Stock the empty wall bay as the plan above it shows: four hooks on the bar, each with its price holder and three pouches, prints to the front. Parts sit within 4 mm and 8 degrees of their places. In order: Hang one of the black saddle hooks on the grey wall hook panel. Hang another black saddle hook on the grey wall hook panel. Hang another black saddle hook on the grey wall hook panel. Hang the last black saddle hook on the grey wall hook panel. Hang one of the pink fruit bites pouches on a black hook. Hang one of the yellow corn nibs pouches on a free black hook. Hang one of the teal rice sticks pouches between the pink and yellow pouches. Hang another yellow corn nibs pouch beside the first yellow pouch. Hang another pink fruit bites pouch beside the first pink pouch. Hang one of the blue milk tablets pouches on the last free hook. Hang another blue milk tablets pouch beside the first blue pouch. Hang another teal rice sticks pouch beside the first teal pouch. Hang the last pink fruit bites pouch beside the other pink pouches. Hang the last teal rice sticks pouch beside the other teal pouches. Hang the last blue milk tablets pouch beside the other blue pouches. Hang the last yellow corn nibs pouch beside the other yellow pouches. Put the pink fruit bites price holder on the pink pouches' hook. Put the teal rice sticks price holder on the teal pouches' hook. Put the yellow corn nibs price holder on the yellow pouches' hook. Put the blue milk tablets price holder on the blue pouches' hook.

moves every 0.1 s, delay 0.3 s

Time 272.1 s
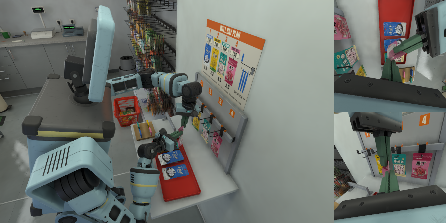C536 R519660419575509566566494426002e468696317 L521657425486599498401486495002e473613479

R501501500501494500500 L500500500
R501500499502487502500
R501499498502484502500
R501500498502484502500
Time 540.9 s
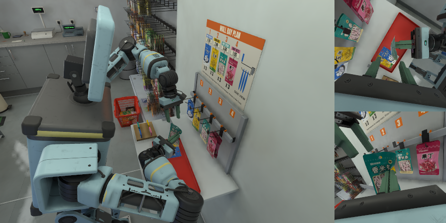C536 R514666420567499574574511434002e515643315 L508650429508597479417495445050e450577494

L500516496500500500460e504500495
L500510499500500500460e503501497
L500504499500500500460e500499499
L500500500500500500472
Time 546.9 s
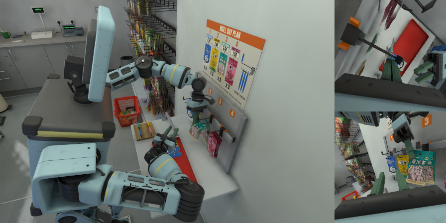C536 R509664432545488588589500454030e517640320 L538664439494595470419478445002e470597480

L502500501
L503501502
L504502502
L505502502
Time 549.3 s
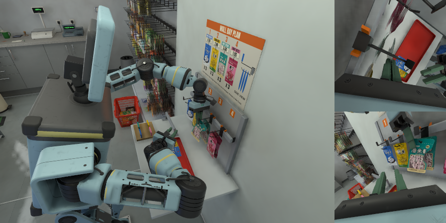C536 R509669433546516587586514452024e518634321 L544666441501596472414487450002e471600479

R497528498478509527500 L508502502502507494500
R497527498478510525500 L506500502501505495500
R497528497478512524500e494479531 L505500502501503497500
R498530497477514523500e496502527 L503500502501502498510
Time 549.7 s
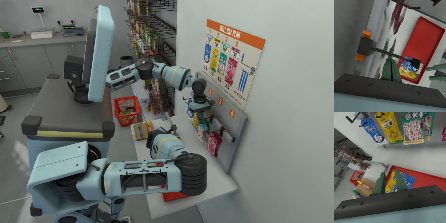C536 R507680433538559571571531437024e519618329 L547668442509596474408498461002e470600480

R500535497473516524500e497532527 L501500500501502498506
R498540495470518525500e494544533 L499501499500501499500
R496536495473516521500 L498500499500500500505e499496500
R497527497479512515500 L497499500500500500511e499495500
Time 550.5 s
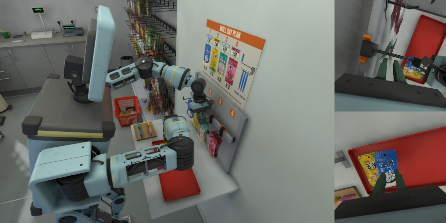C536 R506706430501600502524502403024e513626355 L548667443513596475406504466017e470599481

L498486503
L497482505
L498482505
L498487503
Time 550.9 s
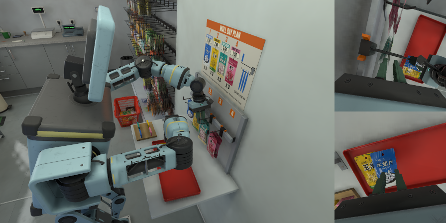C536 R506707430499600500522500403024e512627357 L547665443513596475406504466017e469598482

L499493502
hold
L500500500
hold
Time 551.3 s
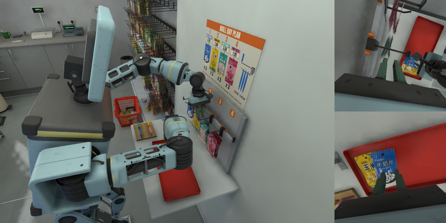C536 R506707430500600500523500403024e512627357 L546659445513596475406504466017e467595483

hold
hold
hold
hold
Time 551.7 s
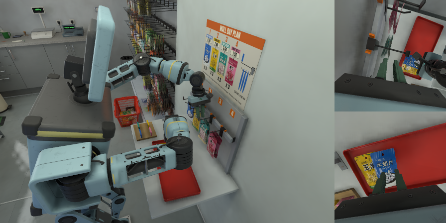C536 R506707430500600500523500403024e512627357 L546659445513596475406504466017e467595483

hold
hold
hold
hold
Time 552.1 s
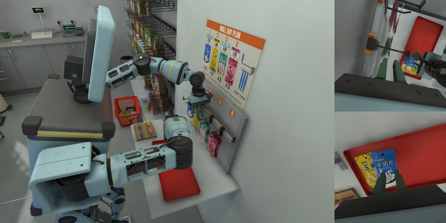C536 R506707430500600500522500403024e512627357 L546659445513596475406504466017e467595483

hold
hold
R500506498500501500506 L497492500
R501512496 L493483499
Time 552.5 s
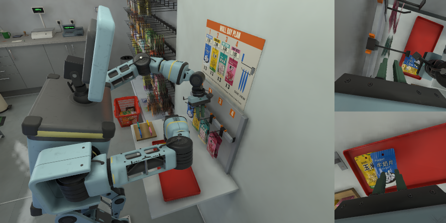C536 R506707430500600500522500403024e512627357 L546659445513596475406504466017e467595483

R501519495500502500500 L488471499500500499500e488479506
R501522495 L482466498500501498500e481474510
R500519495500501500500 L474471498501502493500
R501513498 L467481497502503487533
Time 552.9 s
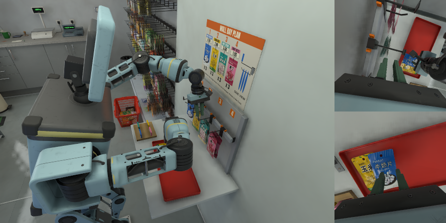C536 R506709429500600500522500402030e512629356 L545655445513596475406504466017e466593484

R500510499 L461492499503504485500
R499506500 L458500500503505484500
R500503500500500499483 L455507501503505484500
L452512502504505485500e460504533
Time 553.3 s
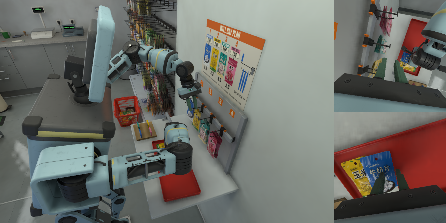C536 R506717427500600500520500402030e512633356 L533643443526594477407518469029e454581492

R500501500500500500478 L456512503503504487500e468519533
L468510503502503491500e478522526
L482507502501502495500e488516515
R500500500
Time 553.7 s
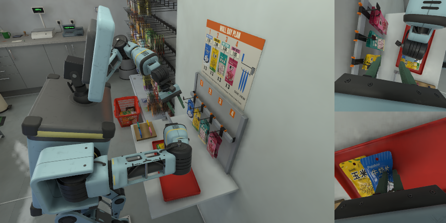C536 R506718427500600500520500402008e512634356 L513646444546586480412541477050e436577505

L499501500
R500500500
hold
hold
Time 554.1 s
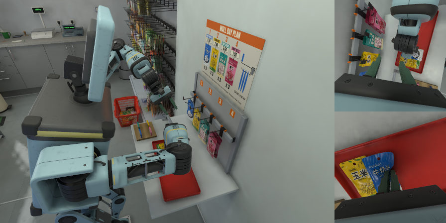C536 R506718428500600500520500402005e512634356 L506648445552583480415548479050e429584513

hold
R500500500500500500495
hold
hold
hold
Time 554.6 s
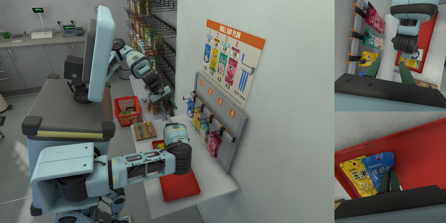C536 R506718428500600500520500402005e512634356 L506648445551583480415548479050e429584513

hold
hold
hold
hold
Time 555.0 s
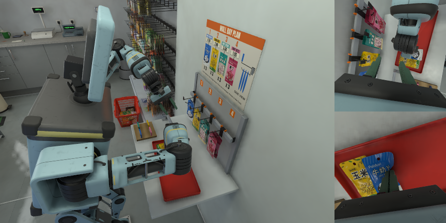C536 R506718427500600500520500402001e512634356 L506648445551583480415548479050e429584513

hold
R500500500
R500494500
R501486500 L500500500501500500500
R501475501502500499500
R501467501504499496500
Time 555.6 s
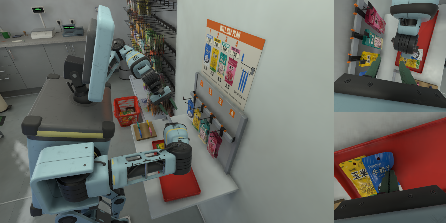C536 R506718428500600500520500402001e512634356 L506648445551583480415548479050e429584513

R503466502509496490500e508472485
R504469504515494484500
R505471504519492479500
R505472504521491476500
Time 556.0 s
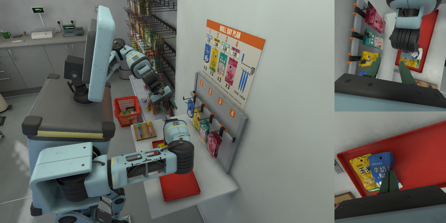C536 R506708428503600503520502402001e514628353 L506648445551584480415548480050e429584513

R505472504521491474500
R504472504521491473500
R504471504520491472500
R504471503518492471500
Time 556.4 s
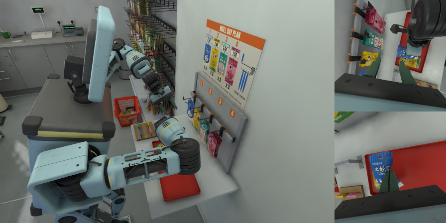C536 R509696429529591531535520408001e517618344 L506648445551583480415548480050e429584513

R504471502518494470500
R503471501517495469500
R502472500516496469500
R502472499515497470500
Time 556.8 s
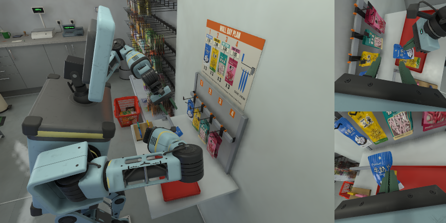C536 R510683431554559559556527422001e518619338 L506648445551583480415548480050e429584513

R500478498512498475500e498508509
R500485498508499482500
R501492500504500490500
hold
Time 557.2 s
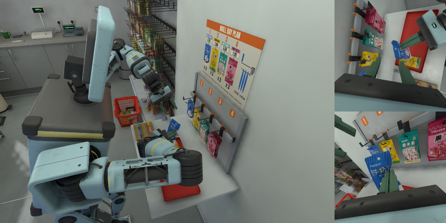C536 R511670431566516573571518432001e518624339 L506648445551584480415548480050e429584513

hold
hold
hold
hold
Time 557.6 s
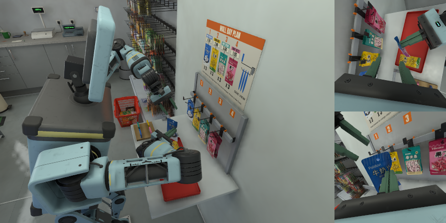C536 R511666430567499574574511434001e517625341 L506648445551583480415548480050e429584513

hold
hold
hold
Le502510504
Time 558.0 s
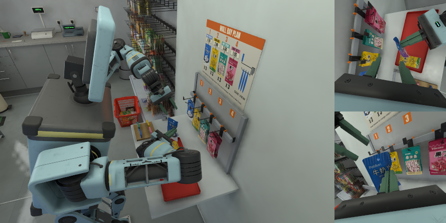C536 R511666430567499574574511433001e517625341 L506648445551583480415548480050e429584513

Le503522510
L500500500e505527510
Le505525508
Re500501500 Le505526507
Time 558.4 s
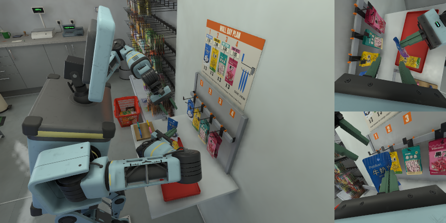C536 R511666430567499574574511433001e517625341 L506648445551584480415548480050e430585513

Le505526506
Le505526505
Le505526504
Le505526503
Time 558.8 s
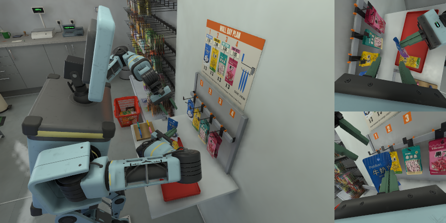C536 R511666430567499574574511433001e517625341 L506648445551584480415548480050e432597517

L500501499e505524502
L500501499500501500500e506525500
Le506525499
Le506526498
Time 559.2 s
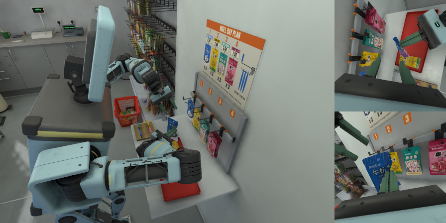C536 R511666430567499574574511433001e517625341 L506648445551583480415548480050e434608519

R500500500500501500500 L499500499500499500500e506520497
R500501500500504500500 L497500497500497501500e505509498
R499500500500507500500 L494500495499494502500
R499499500500511500500 L490499492499491504500
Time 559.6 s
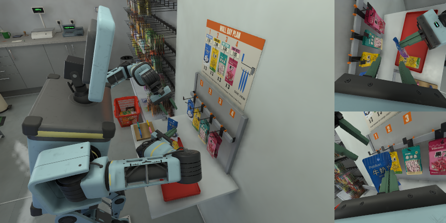C536 R511666430567499574574511433001e517625341 L506648445551583480414548480050e437619518

R499500500500515500500e493526514 L489499490500492504500e516508490
R499501499500519500500 L491499490501494503500e524539481
R499501499500519500500 L494501496500495502500e521552479
R498499500500516500500 L498501501499497501500e509532488
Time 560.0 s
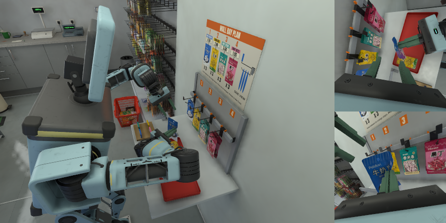C536 R511666430574499567567511426001e516629345 L504648443550585483415545473050e440620517

R497500501500514500500e488528512 Le502510496
R496499500501513499500e481556498
R498501498500515499500e470575492 L500501499
R499501497500516499500e461571497
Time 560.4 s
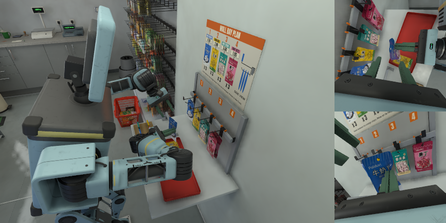C536 R510666430588499548548511413001e512639353 L501647440549586487416542467050e447635510

R498500498500516499500e458555505
R497500499500515499500e460542510
R497500499500512499500e468528511
R498501499500509499500e478516508
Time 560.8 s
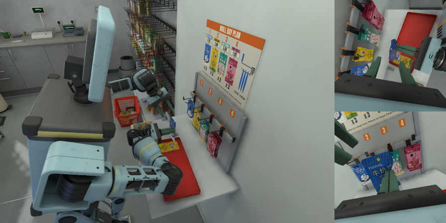C536 R509666430597499525525512404001e500665352 L501647440549586487416542467050e447636510

R499499499500505499500
hold
hold
hold
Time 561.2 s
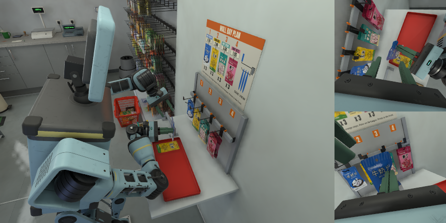C536 R508666429600499508508511401001e486678356 L501647441549586487416542467050e447636510

hold
hold
hold
hold
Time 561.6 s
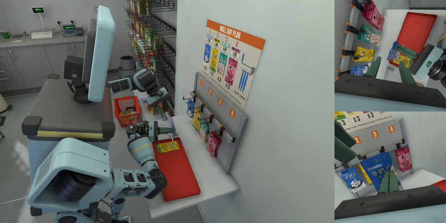C536 R508666429600499505505511401001e485678357 L501647441549586487416542467050e447636510

hold
hold
hold
hold
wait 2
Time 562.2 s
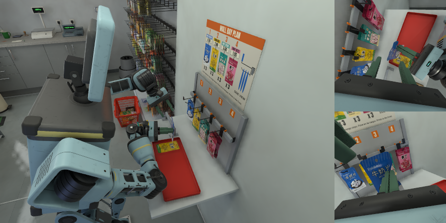C536 R508666429600499505505511401001e485678357 L501647441549586487416542467050e447636510

hold
hold
hold
hold
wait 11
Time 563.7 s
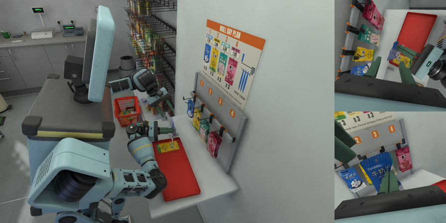C536 R508666429600499505505511401001e485678357 L501647441549586487416542467050e447636510

hold
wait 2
L502502501498502505500
L505504502496505512500
L509506502493508519500
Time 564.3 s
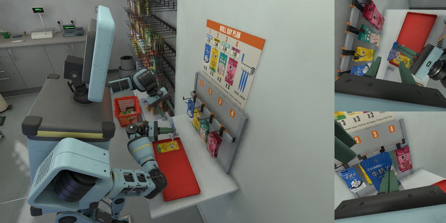C536 R508666429600499505505511401001e485678357 L501647441549586487416542467050e447636510

L511508503491511524500
L511511502491511524500e512499490
L509513500492509520500e511494492
L505517496496505512500e507499495
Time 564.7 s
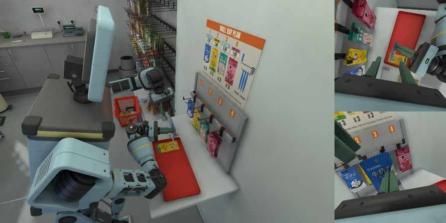C536 R508666429600499505505511401001e485678357 L503649441533592479408526471050e448636509

L502522493498503505500e503507496
L500520494
L500514496500500500460
L500507497500499500460
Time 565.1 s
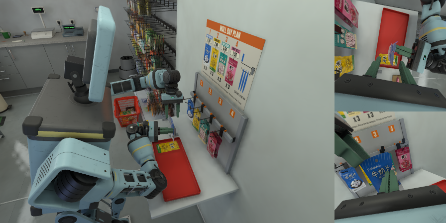C536 R508666429600499505505511401001e486679357 L507656441501594466402495483050e453635505

L500502499500500500462
hold
hold
L500500500
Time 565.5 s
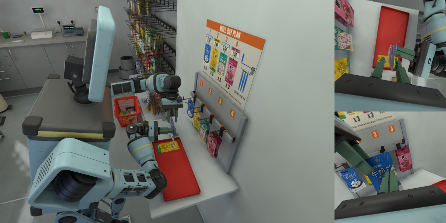C536 R508666429600499505505511401001e486679357 L507661439500594465402494483023e453639504

L500500500500499500495
hold
hold
hold
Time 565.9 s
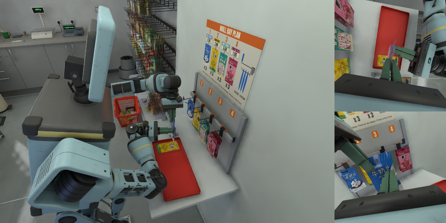C536 R508666429600499505505511401001e486679357 L507661439500594465402494483004e453639504

hold
hold
hold
R500500500500500500529
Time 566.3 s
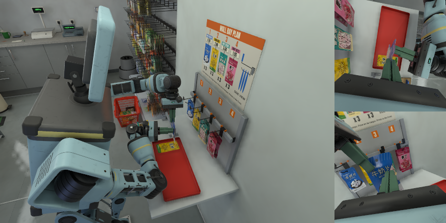C536 R508666429600499505505511401001e486679357 L507661439500594465402494483002e453639504

R499500500 L501500501
R495500500e494504500 L500500505501499500500
R490500500500499501500e489508500 L500500511501498500500
R483502501499495503500e487513495 L499500519501496501500
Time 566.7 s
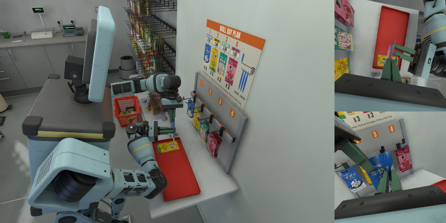C536 R508666429600499505505511401009e486679357 L507661439500594465402494482002e453639504

R479503503497488506500e486517488 L499501528501493502500
R482503513495476509500e484522475 L499501535501491502500
R486502526495465510500e490518469 L500502540502490503500
R488501538497463506500e506505475 L501503542502489503500
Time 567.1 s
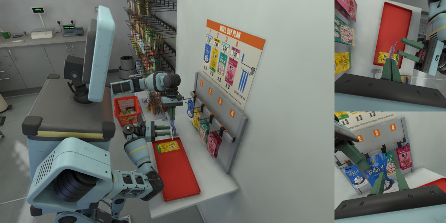C536 R503667430599502510510510401030e482682356 L507661445501594466403493478002e451638506

R490499547500465500500 L502504542502488503500
R493497552502470496500 L503504543502487503500
R495497552504476494500 L505504542502487503500
R495496551505480493500 L508505541502486503500
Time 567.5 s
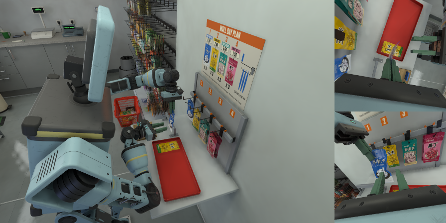C536 R497667439586514549548508413030e479688346 L506662460502595468407490465002e443637513

R496496550506483492500 L512505538503484503500
R497497549506485492500 L515504533503484503500
R497497547506487492500 L515504526502486502500
R498497537505490493500 L513503517502489501500
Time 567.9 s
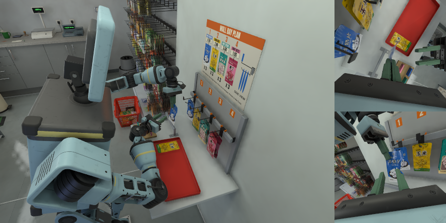C536 R494665464561502579579505439030e486682348 L509664480503596472418487445002e438636516

R499498525504494495500 L510501510502492501500
R500499512502497498500 L505500504
R500500504
hold
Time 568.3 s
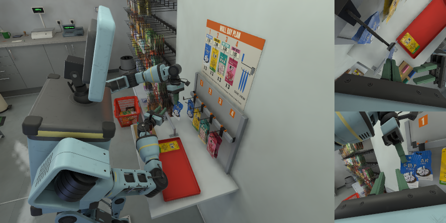C536 R492664482547489588588500453030e486677357 L515666490505597476430486430002e439635515

L500500500
hold
hold
hold
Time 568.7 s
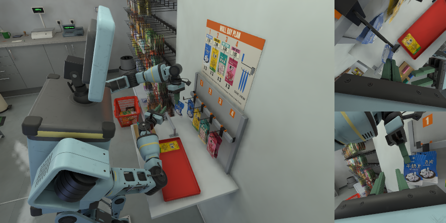C536 R492664483545488588589500455030e486677360 L516666491505597476431486428002e440634515

hold
hold
hold
L503499499499502501500
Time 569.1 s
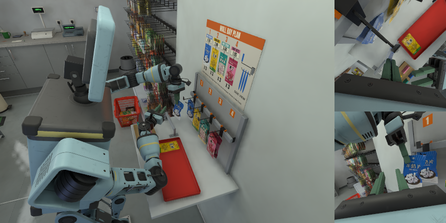C536 R492664483545488588589500455030e486677360 L516666491505597476432486428002e440634515

L506497497498506501500
L509496495497510502500
L511495494497512503500
L512495496497511503500
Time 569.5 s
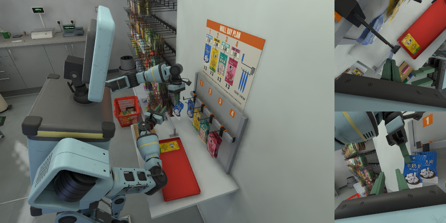C536 R492664484545488588589500454030e486677360 L516666491505597476431486429002e441634514

L511496499498508502500
L507498500
L504499501500501500500
hold
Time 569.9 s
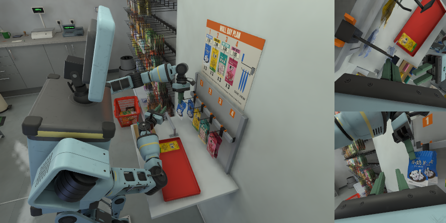C536 R492664483545488588589500454030e486677360 L521664489496595471421479443002e449632509

hold
hold
hold
hold
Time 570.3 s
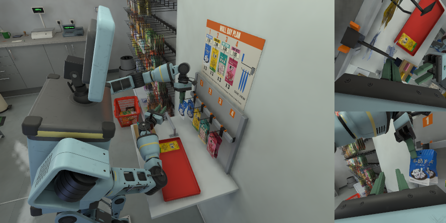C536 R492664483545488588589500454030e486677360 L523663489495595470419479445002e451631507

hold
hold
hold
hold
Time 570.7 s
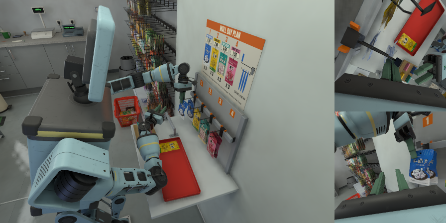C536 R492664483545488588589500454030e486677360 L523663489495595470420479445002e451631507

L501501501
L503501502
L504501502
L504502502
